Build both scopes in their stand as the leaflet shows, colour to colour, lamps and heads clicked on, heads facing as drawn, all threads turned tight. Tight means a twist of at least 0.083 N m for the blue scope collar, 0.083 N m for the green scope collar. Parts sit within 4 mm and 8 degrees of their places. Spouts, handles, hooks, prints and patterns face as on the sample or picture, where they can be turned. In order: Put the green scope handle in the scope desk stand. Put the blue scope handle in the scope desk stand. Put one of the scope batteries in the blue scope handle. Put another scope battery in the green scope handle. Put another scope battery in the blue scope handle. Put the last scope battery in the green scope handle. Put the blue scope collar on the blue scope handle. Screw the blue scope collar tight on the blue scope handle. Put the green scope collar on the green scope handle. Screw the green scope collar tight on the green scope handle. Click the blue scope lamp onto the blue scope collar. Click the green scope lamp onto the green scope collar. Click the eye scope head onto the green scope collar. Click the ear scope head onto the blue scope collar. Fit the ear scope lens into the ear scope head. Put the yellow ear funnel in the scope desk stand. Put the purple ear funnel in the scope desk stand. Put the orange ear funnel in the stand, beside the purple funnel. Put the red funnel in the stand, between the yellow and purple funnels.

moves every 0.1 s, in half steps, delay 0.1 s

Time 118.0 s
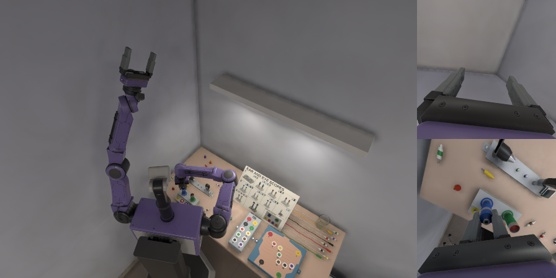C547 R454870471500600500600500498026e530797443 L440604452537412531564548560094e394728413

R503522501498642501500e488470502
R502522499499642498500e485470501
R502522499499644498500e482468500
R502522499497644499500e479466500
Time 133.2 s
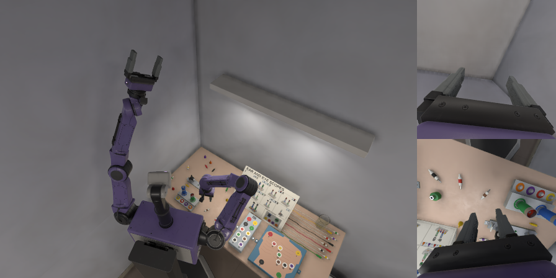C547 R501868445500600501401500511041e554760403 L447604445540412527570548553094e397728410

R618546440499452498500e592542422
R618546440499450498500e589546412
R616546441499452498500e581550405
R607546446499456498500
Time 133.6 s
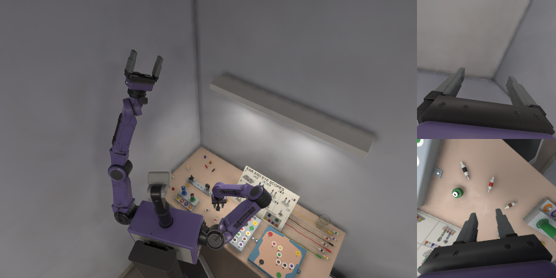C547 R518874436500600500401500487041e565765393 L447604446540412527570548553094e397728410

R593544453499462498500
R566540467499472498500
R543536479499482498500
R522524491
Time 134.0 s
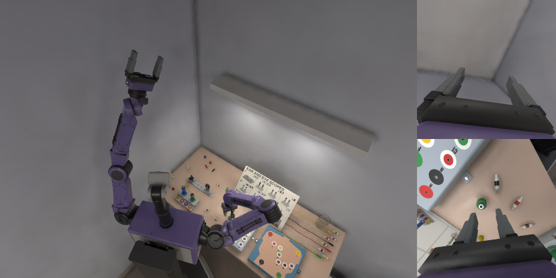C547 R534882428499600500406500465041e575773379 L447604445540412527569548553094e397728409

hold
hold
hold
hold
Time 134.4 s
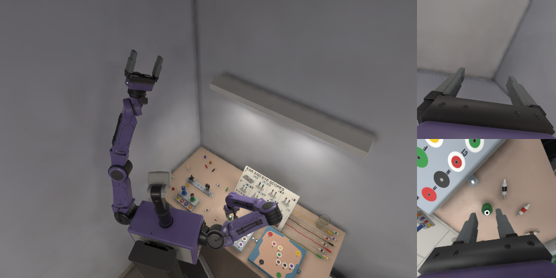C547 R537885427500600500408500462041e576774378 L447604445540412527570548553094e397728409

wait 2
R497514499
R496528497e500516513
R496540497
R499544498
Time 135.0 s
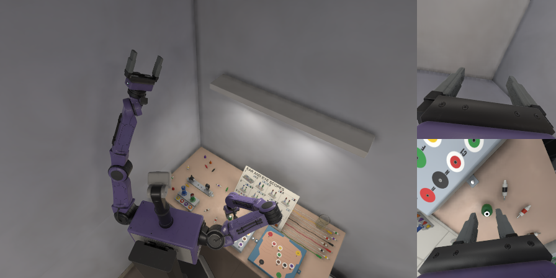C547 R536887427500600500408500462041e576775380 L447604445540412527570548553094e397728409

R499538498
R499528498
R500516500
hold
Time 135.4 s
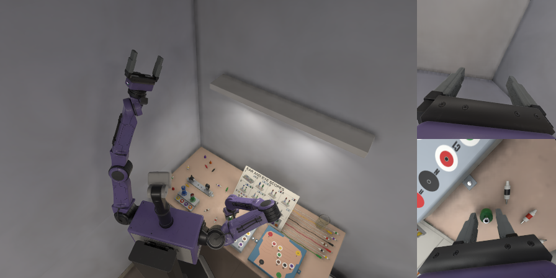C547 R536893427500600500408500462041e575778384 L447604446540412527570548553094e398728409

hold
hold
R500500500500500500460
hold
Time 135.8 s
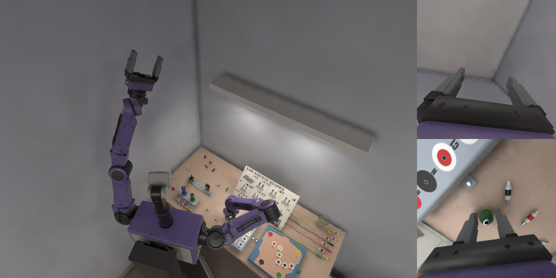C547 R536894427500600500408500462036e575779384 L447604445540412527570548553094e398728409

hold
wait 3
R496480502500498500500
R490460503500492500500
R473450512500480500500e494476497
